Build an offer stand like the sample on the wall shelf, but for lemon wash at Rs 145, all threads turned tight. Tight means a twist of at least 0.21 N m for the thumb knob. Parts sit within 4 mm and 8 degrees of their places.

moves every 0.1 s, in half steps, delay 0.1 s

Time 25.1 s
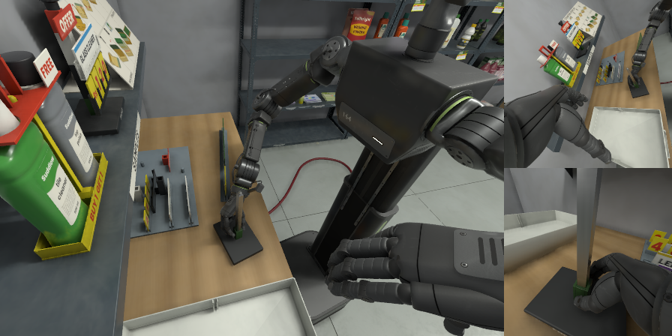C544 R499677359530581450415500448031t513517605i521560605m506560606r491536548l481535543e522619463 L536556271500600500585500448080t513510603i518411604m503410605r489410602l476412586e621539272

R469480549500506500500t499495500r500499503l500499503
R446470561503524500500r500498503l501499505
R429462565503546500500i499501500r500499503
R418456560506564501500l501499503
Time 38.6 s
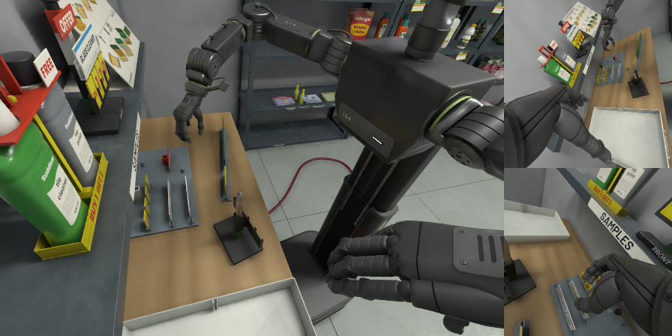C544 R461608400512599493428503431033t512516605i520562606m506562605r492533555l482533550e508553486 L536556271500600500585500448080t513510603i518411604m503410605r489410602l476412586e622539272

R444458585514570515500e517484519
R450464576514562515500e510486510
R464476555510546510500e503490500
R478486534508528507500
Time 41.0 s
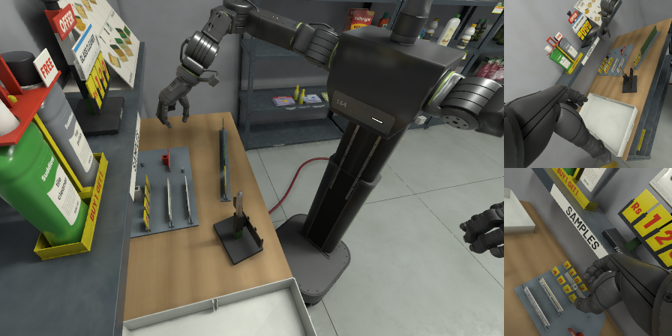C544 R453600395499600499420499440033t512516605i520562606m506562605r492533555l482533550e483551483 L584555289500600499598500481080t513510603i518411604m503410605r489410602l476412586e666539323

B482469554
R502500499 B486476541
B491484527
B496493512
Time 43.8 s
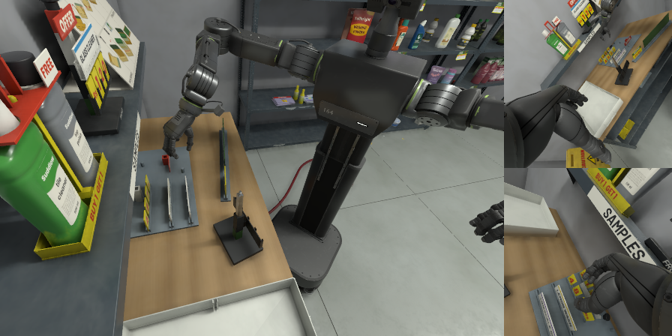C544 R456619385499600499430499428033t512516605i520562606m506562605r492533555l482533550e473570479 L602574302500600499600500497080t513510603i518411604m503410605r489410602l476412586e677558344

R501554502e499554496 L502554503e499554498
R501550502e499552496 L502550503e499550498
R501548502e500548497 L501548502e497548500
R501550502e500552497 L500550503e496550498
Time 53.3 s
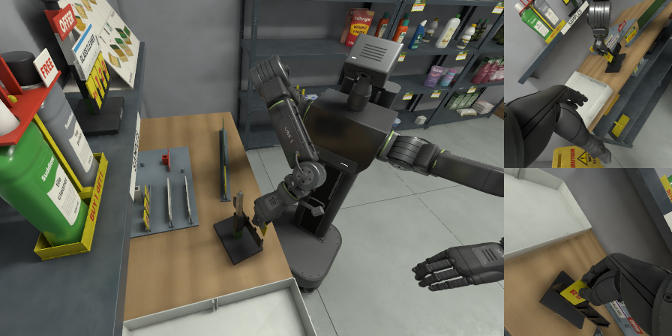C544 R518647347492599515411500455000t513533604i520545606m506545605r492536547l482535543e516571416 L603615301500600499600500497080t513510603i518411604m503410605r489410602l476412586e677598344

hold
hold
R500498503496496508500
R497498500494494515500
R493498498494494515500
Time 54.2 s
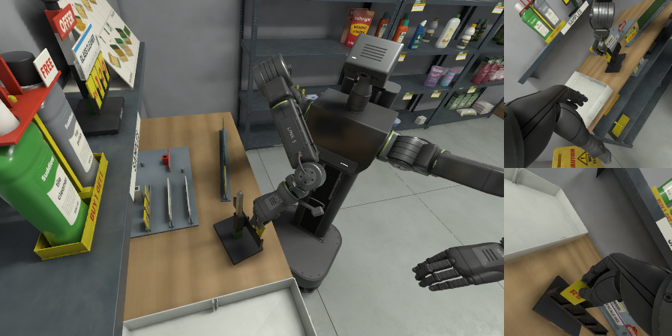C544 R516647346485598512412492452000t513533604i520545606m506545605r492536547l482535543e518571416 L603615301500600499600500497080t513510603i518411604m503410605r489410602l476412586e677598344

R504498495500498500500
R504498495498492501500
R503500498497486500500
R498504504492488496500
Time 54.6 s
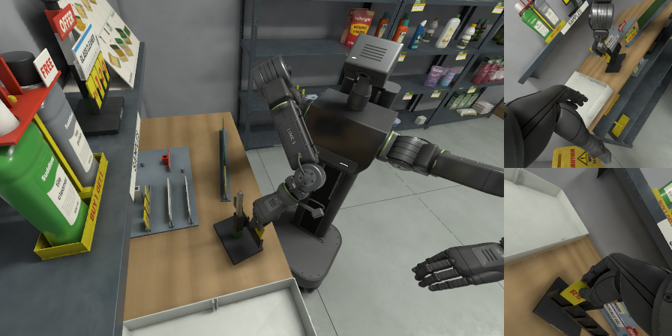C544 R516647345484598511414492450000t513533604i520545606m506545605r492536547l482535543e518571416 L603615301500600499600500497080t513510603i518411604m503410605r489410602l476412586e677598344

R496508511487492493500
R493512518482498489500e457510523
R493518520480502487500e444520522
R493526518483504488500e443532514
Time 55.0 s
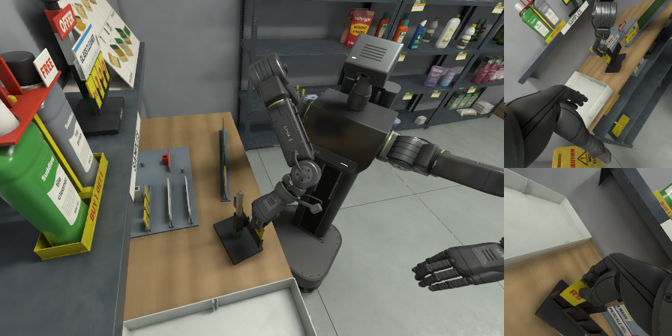C544 R516649346488599503416491447000t513533604i520545606m506545605r492536547l482535543e511572419 L603615302500600499600500497080t513510603i518411604m503410605r489410602l476412586e677598344

R497532515487504493500e458530504
R500534510492500496500e476524495
R502530506
R502522503
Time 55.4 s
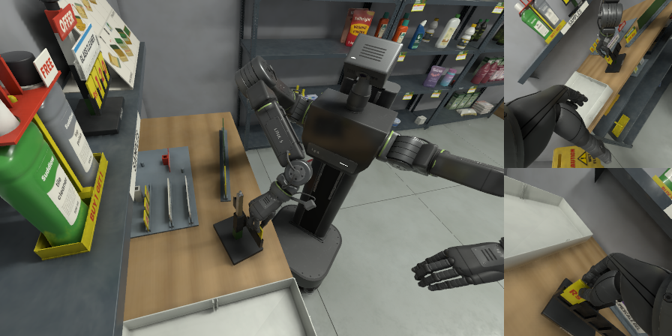C544 R515654347492600496414491449000t513533604i520545606m506545605r492536547l482535543e506576420 L603615301500600499600500497080t513510603i518411604m503410605r489410602l476412586e677598345

R501514504
hold
hold
hold
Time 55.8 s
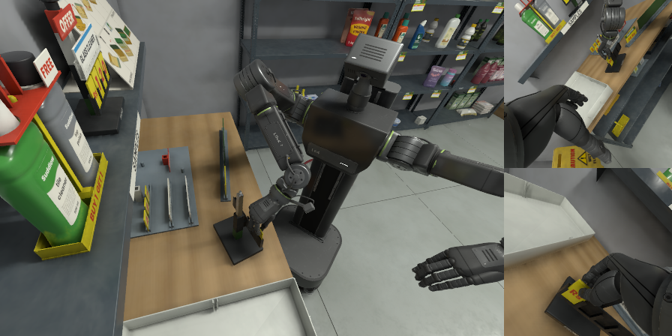C544 R515657348493600495415491449000t513533604i520545606m506545605r492536547l482535543e506577419 L603615301500600499600500497080t513510603i518411604m503410605r489410602l476412586e677598345

R500500503t500507498i499495498m499496498
R500502503t500502499i500498499m500499499
Rt500499500i500501500m500501500
Rt500499500i500502500m500501500
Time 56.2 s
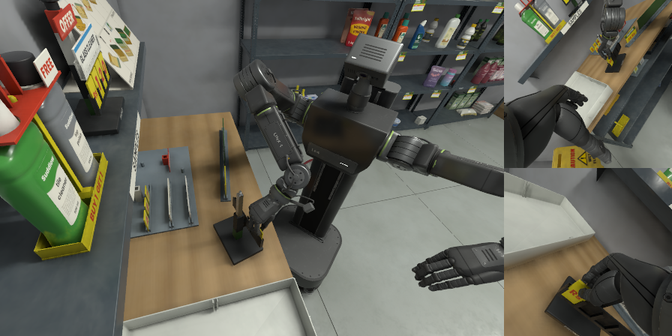C544 R515657348493600495415491449001t513531604i520545605m505545605r492536547l482535543e506577419 L603615301500600499600500497080t513510603i518411604m503410605r489410602l476412586e677598345

R500500503t500499500i500502500m500502500
R500498503t500498500i500503500m500503500
R500492503t500495500i500507500m500507500r500499501l500499501
R500482503t500489500i500512500m500511500l500500502
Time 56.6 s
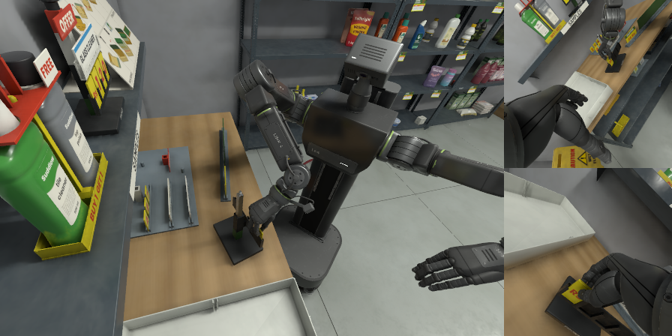C544 R516657348493600496415491449006t513529604i520548605m505548605r492536547l482535543e506577419 L603615301500600499600500497080t513510603i518411604m503410605r489410602l476412586e677598344

R501460504t500492500r500498505l500499503
R505436506r500499503l501498503
R514406512i500501500r500499506l501498504e511460534
R518388517e520450543
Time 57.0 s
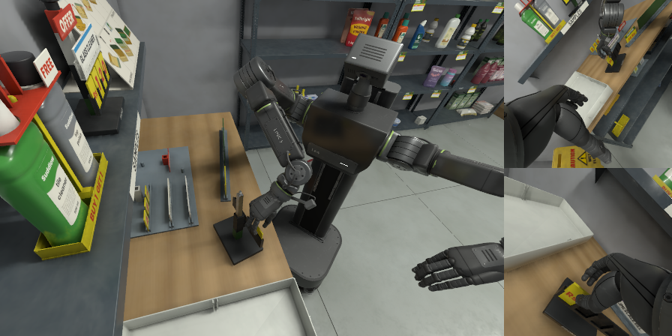C544 R516650348493600495415491449025t513521604i520559605m505558605r492534551l482533546e506573423 L603615301500600499600500497080t513510603i518411604m503410605r489410602l476412586e677598345

R498386514500502500500l500500503e528444547
R468402507498504501500r500500502e516458543
R425444494500506503500e492488526
R392488484500508503500
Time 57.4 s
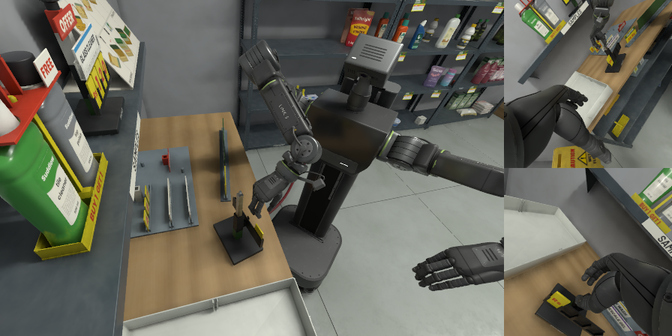C544 R515632349492600495414491450025t513520604i520558605m505558605r492534555l482533550e509566430 L603615302500600499600500497080t513510603i518411604m503410605r489410602l476412586e677598344

R371520480498508504500
R364534480498508504500
R366536486496508505500
R367536494496508505500e446554498
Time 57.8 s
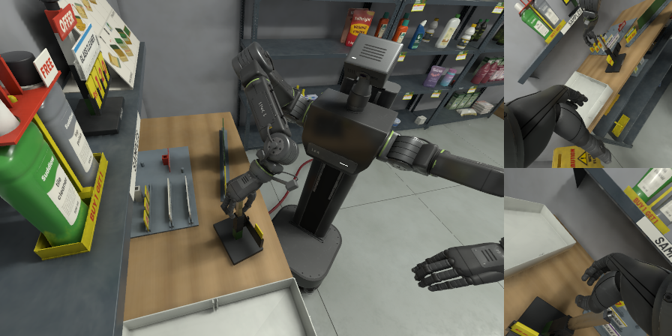C544 R494634345491599495412489454025t513521604i520558605m505558605r492534555l482533550e501572430 L602615301500600499600500497080t513510603i518411604m503410605r489410602l476412586e677598344

R367536501496508505500e440564503
R366538506496508505500e436572509
R364538513496510505500e437578513
R365540520498510507500e445574517
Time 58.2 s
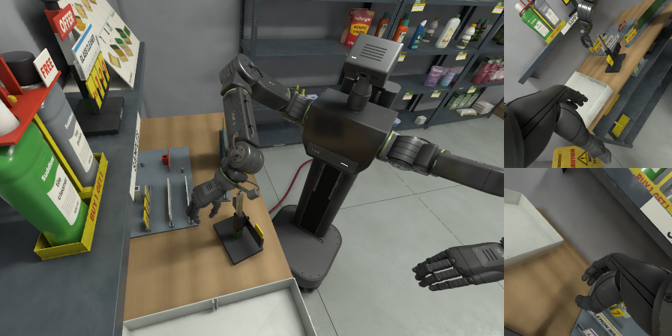C544 R471640345488599494410487458025t513521604i520558605m505558605r492534555l482533550e490583432 L603615301500600499600500497080t513510603i518411604m503410605r489410602l476412586e677598345

R366538529498510507500e447574520
R370538534499508506500e453574524
R370538541498508504500e457572526
R372538547496510505500
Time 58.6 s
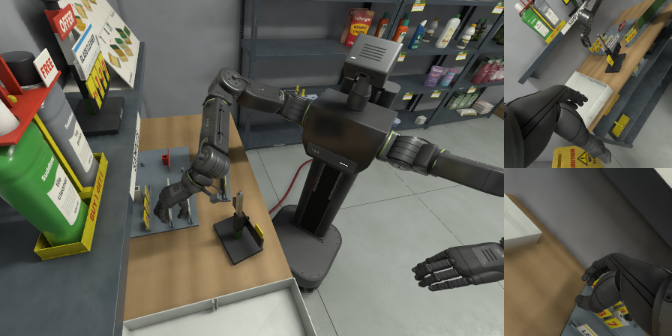C544 R449647349485599495408484463025t513521604i520558605m505558605r492534555l482533550e482595436 L603615302500600499600500497080t513510603i518411604m503410605r489410602l476412586e677598345

R376538555496510505500
R379536562496508505500e472552529
R383536567498508504500
R383534571496508505500
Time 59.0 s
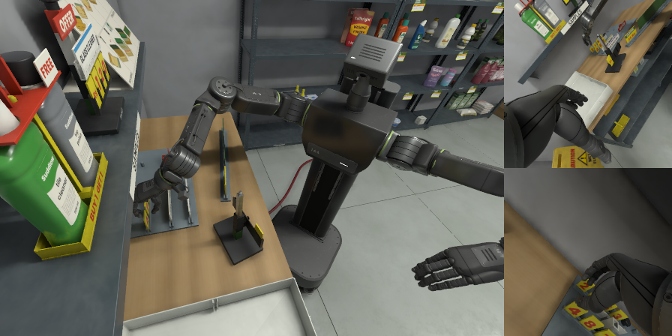C544 R428653358483598494407482468025t513521604i520558605m505558605r492534555l482533550e477603442 L603615302500600499600500497080t513510603i518411604m503410605r489410602l476412586e677598345

R385536570499508506500
R390538564499508506500
R408542545498506504500
R430544523
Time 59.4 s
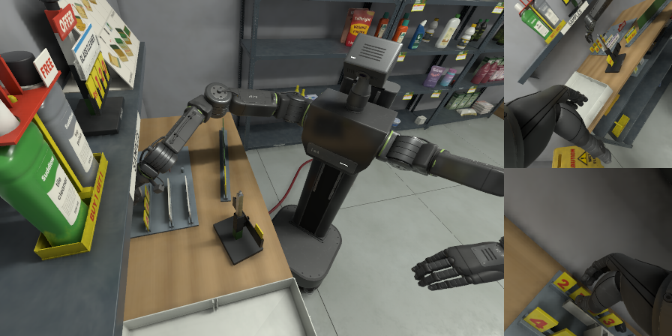C544 R408660369481598495406480472025t513521604i520558605m505558605r492534555l482533550e475611444 L602615302500600499600500497080t513510603i518411604m503410605r489410602l476412586e677598345

R456532508
R477520500
hold
hold
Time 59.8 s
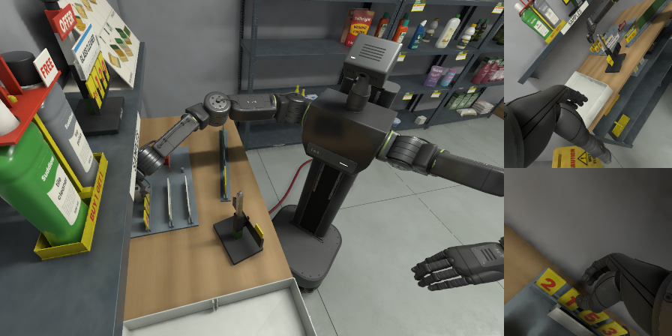C544 R400665371480598494406479474025t513521604i520558605m505558605r492534555l482533550e476615440 L602615302500600499600500497080t513510603i518411604m503410605r489410602l476412586e677598345

hold
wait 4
R504498502
hold
R504498502
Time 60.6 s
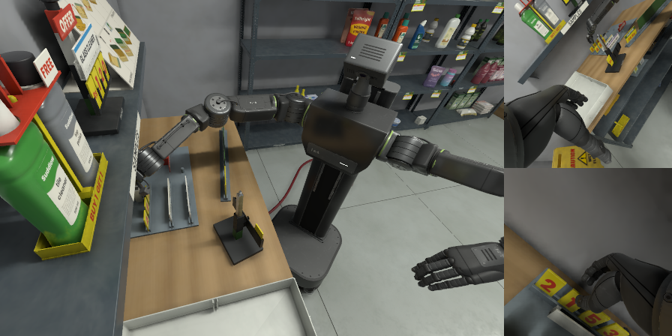C544 R400665370480598494406479473025t513521604i520558605m505558605r492534555l482533550e476615440 L602615302500600499600500497080t513510603i518411604m503410605r489410602l476412586e677598345

hold
hold
R501512502t500502500i500497500m500497500
R501524502t500504500i500494500m500495500
R503532500502500499500t500504500m500495500
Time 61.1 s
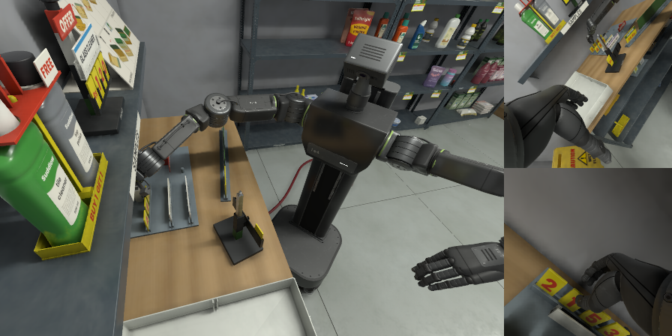C544 R400667370480598494406479473021t513522604i520555606m505556605r492534555l482533550e476616440 L603615302500600499600500497080t513510603i518411604m503410605r489410602l476412586e677598345

R503530500t500504500i500494500m500495500
R503524500t500503500i500494500m500495500
R501514502t500503500i500494500m500495500
Rt500504500i500494500m500495500
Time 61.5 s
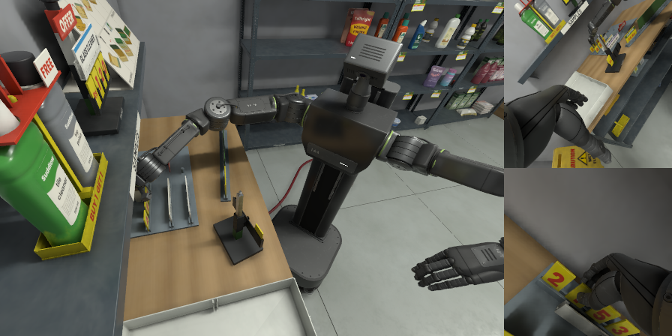C544 R400671370480598495406480473010t513526604i520548606m505549605r492534555l482533550e476618439 L602615302500600499600500497080t513510603i518411604m503410605r489410602l476412586e677598345

R502502503i500494500m500495500
R502500503t500504500m500495500
Rt500504500m500495500
Rt500501500i499496499m500499500
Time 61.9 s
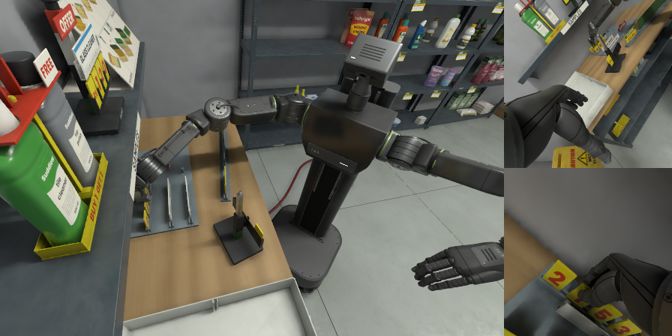C544 R401672370480598495406479473002t513530605i520544606m505544606r492534555l482533550e476619439 L602615302500600499600500497080t513510603i518411604m503410605r489410602l476412586e677598345

R502494503t500505498i498495498m500498498r500500499l500500499
R502468503t501510496i498493497m499496497r500500497l501500498e502482499
R505434504t501512496i498493497e500464503
R527406509m499496498l501500498
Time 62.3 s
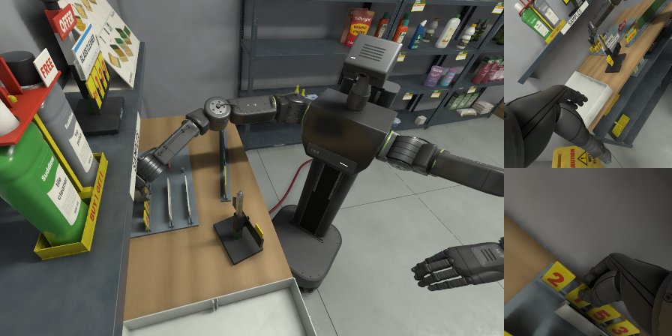C544 R401668370480598495406479473000t513530604i520542605m505543605r492534553l482533548e476616439 L602615302500600499600500497080t513510603i518411604m503410605r489410602l476412586e677598345

R553398517r500500498l500500498
R584404524r500500498l500500498
R603416527r500500498l500500498
R620432519503498500500e500448563
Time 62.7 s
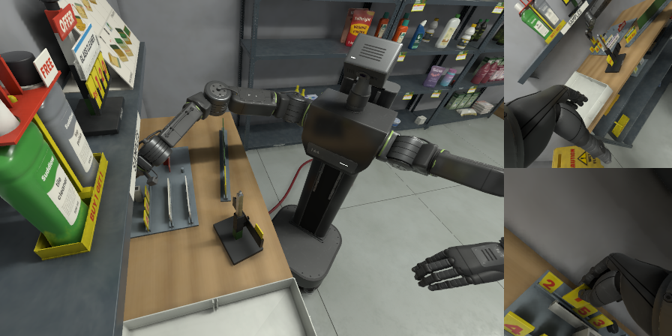C544 R412652373480598494406479473000t513530604i520542605m504543605r492534551l482533546e474605451 L603615302500600499600500497080t513510603i518411604m503410605r489410602l476412586e677598345

R632448508504496499500r500500498l500501498e506456544
R640466496509494498500e509462521
R644478488509492498500e510468503
R644486488510490497500r500501498l500501499e511470492
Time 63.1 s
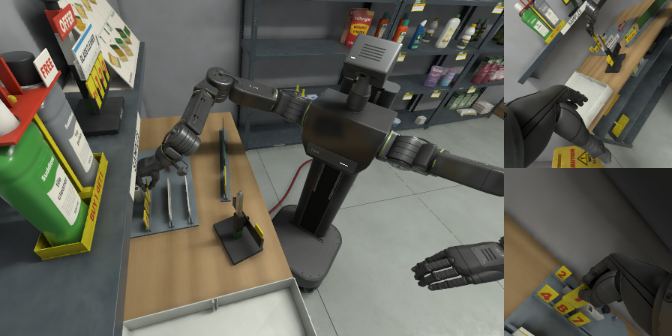C544 R434645373479598497407479470000t513530604i520542605m504543605r492534549l482534544e475598457 L602615302500600499600500497080t513510603i518411604m503410605r489410602l476412586e677598344

R644490491509490498500e518454484
R646492497510490497500e530434477
R646490504509490498500e541418474
R645490512510490497500r499501499l500500499e548416474
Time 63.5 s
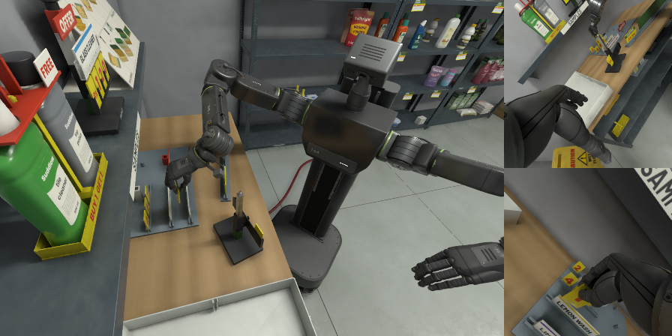C544 R459643371480598500409481463000t513530604i520542605m504543605r492535548l482535543e480589455 L602615302500600499600500497080t513510603i518411604m503410605r489410602l476412586e677598344

R643490519510490497500e559410472
R643492526510490497500e571404471
R641492533510490497500e579406472
R639492540510492500500e586410477
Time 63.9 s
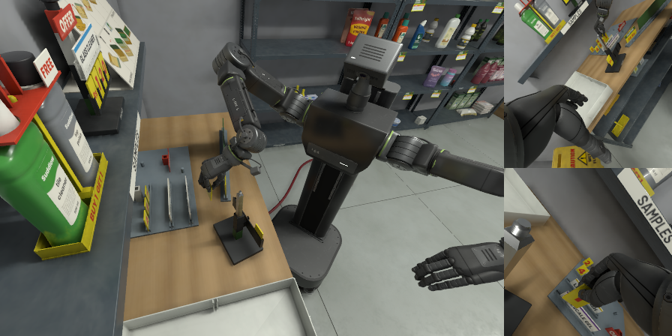C544 R483642375480598504411484457000t513530604i520542605m504543605r491535547l482535543e490573451 L603615302500600499600500497080t513510603i518411604m503410605r489410602l476412586e677598344

R633492539510492500500e579428475
R622500515509494498500e576446455
R604510481508494497500e579460432
R577518449e570480417
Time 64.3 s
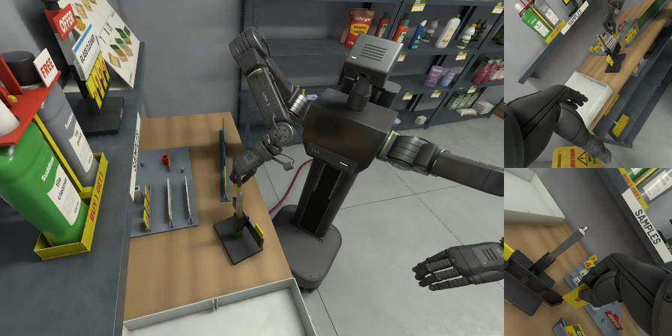C544 R504641378480598508413486453000t513530604i520542605m504543605r491535547l482535543e504562444 L603615302500600499600500497080t513510603i518411604m503410605r489410602l476412586e677598344

R552522430e553502414
R533522422e535518418
R525522423
R521520429
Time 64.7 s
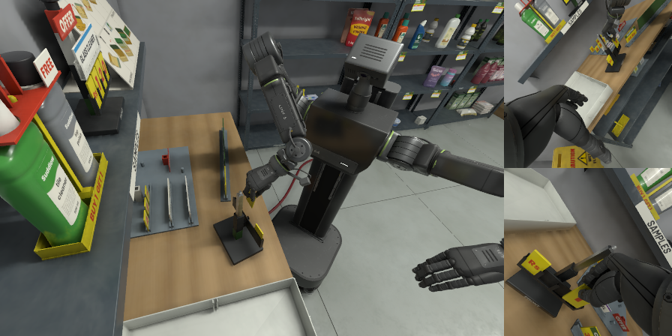C544 R511645365480598509413487452000t513530604i520542605m504543605r491535547l482535543e512564430 L603615301500600499600500497080t513510603i518411604m503410605r489410602l476412586e677598344

R520518437
R513512455
R508506474
hold
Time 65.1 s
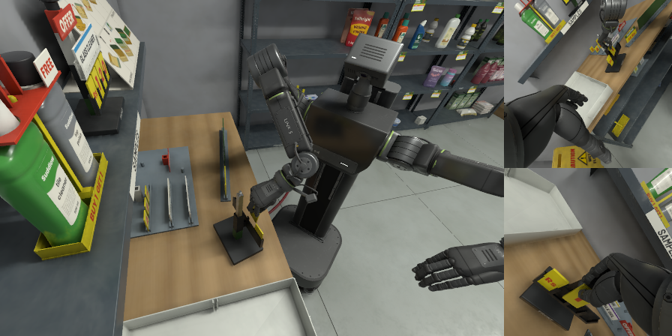C544 R514647356481598509413487452000t513530604i520542605m504543605r491535547l482535543e514567422 L603615301500600499600500497080t513510603i518411604m503410605r489410602l476412586e677598344

hold
hold
hold
hold
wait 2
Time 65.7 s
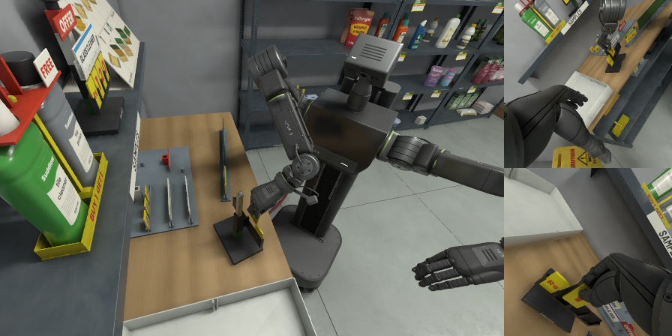C544 R514648355481598509413487452000t512531604i520542605m504543605r491535547l482535543e514567422 L603615301500600499600500497080t513510603i518411604m503410605r489410602l476412586e677598344

R498500504t501512496r500501500
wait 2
R492500499504506502500
R488502494508510504500
R484502492
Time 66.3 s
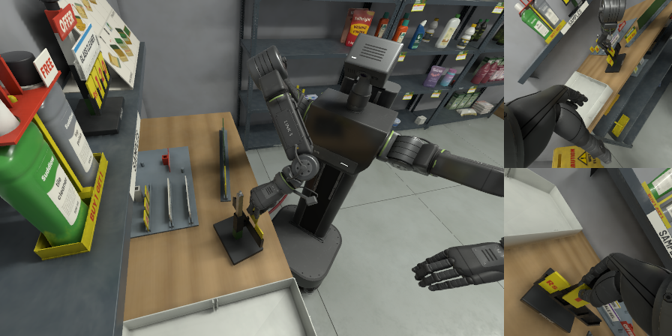C544 R513648355480597511412487454000t512531604i520542605m504543605r491536547l482535542e515568421 L603615302500600499600500497080t513510603i518411604m503410605r489410602l476412586e677598344

R486500491
R489500496501502502500
R493498498
R499498498
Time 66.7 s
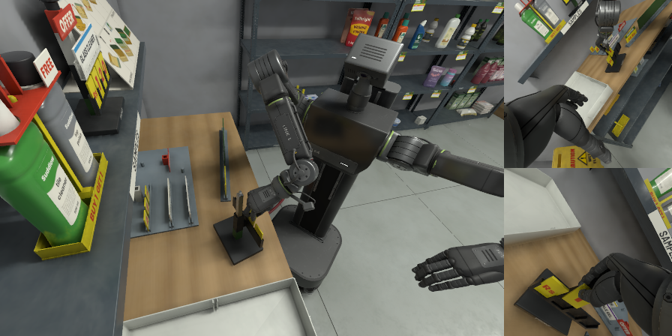C544 R511648353479597514411487455000t512531604i520542605m504544605r491536547l482535542e515569419 L603615301500600499600500497080t513510603i518411604m503410605r489410602l476412586e677598344

R504498495498496501500
R504500495498492501500
R503500498497486500500
R501504504494488495500
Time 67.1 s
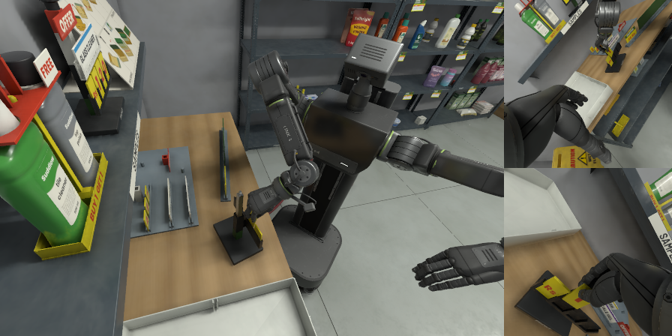C544 R511648352478597512413487452000t512531604i520542605m504544605r491536547l482535542e515570419 L603615301500600499600500497080t513510603i518411604m503410605r489410602l476412586e677598345

R497506510488490491500
R494512515483498488500
R492516519479502486500e455514524
R493524518482506489500e458520514
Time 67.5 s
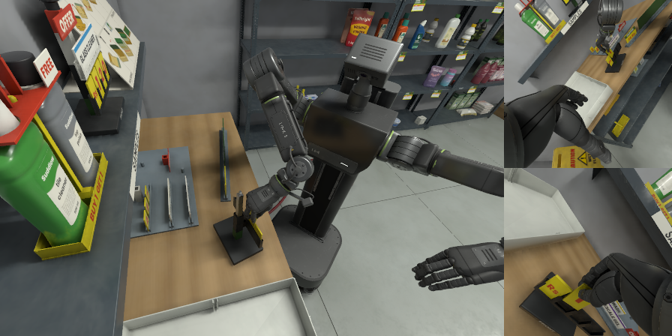C544 R511650353484599503414487451000t512531604i520542605m504544605r491536547l482535542e510570423 L603615302500600499600500497080t513510603i518411604m503410605r489410602l476412586e677598344

R494532515487506493500
R497534510
R499532506
R501524504499502498500
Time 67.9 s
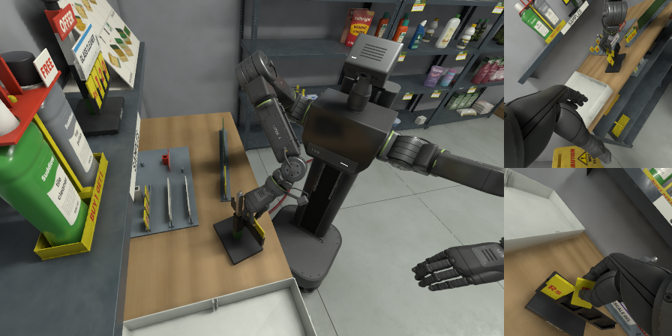C544 R511655354487599498412487453000t512531604i520542605m505544605r491536547l482535542e506573423 L603615301500600499600500497080t513510603i518411604m503410605r489410602l476412586e677598344

R498518504
hold
hold
hold
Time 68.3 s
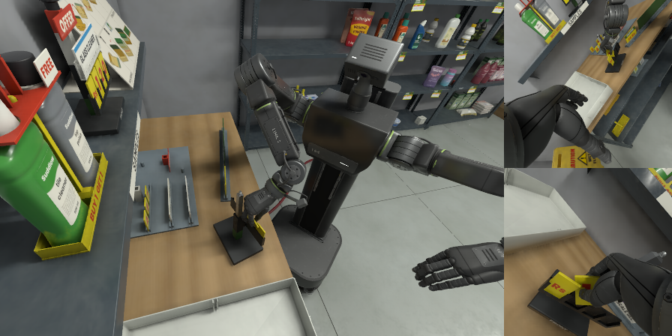C544 R511657354488599498412488454000t512532604i520543605m505545605r491536547l482535542e506574422 L603615302500600499600500497080t513510603i518411604m503410605r489410602l476412586e677598344

hold
hold
hold
hold
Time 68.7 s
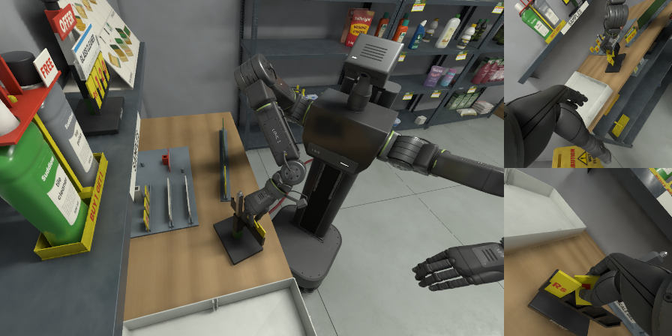C544 R511657354488599498412488454000t512532604i520543605m505545605r491536547l482535542e506574422 L603615301500600499600500497080t513510603i518411604m503410605r489410602l476412586e677598344

hold
hold
hold
hold
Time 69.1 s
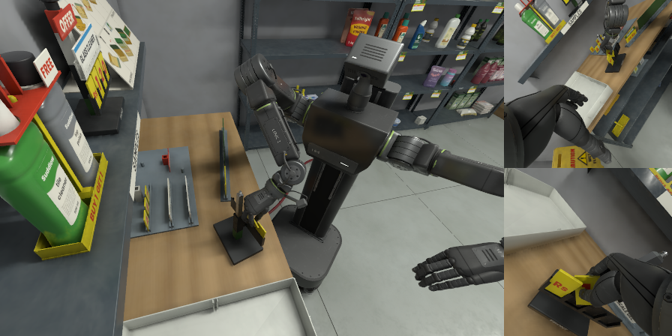C544 R511657354488599498412488454000t512532604i520543605m505545605r491536547l482535542e506574422 L603615301500600499600500497080t513510603i518411604m503410605r489410602l476412586e677598344

Rm500493497
hold
hold
hold
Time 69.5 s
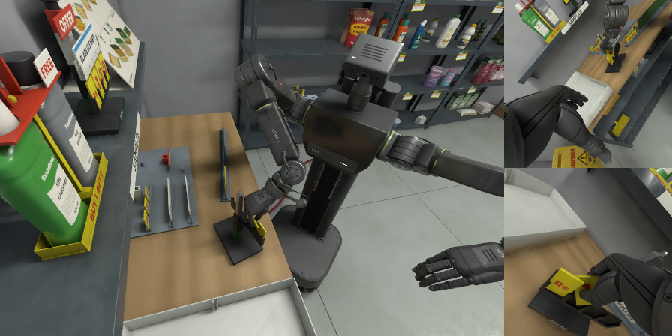C544 R511657354488599498412488454000t512532604i520543605m505545605r491536547l482535542e506574422 L603615301500600499600500497080t513510603i518411604m503410605r489410602l476412586e677598344

hold
hold
hold
hold
Rt503511496i498493497
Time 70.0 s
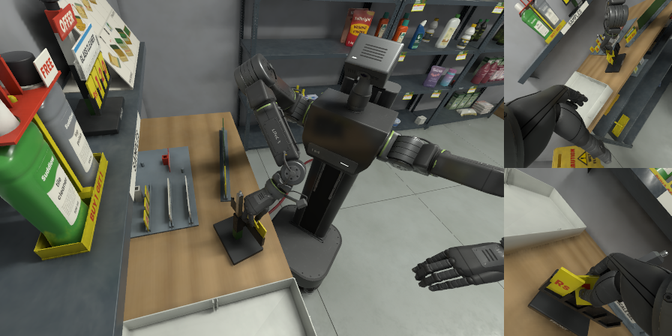C544 R511657354488599498412488454000t512531604i520542605m505545605r491536547l482535542e506574422 L603615301500600499600500497080t513510603i518411604m503410605r489410602l476412586e677598344

R498500504
R496494505498500504500
R496488505
R496482505496500505500
R495480504496500505500
R497480502496500505500
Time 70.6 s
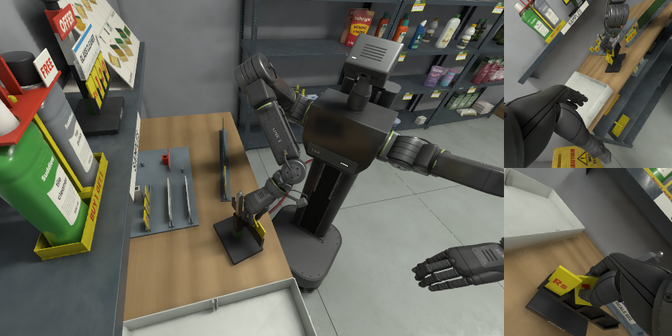C544 R510655355485599497412486454000t513531604i520543605m505544605r491536547l482535542e506573423 L603615301500600499600500497080t513510603i518411604m503410605r489410602l476412586e677598344

R497482502496500505500
hold
R500492503
hold
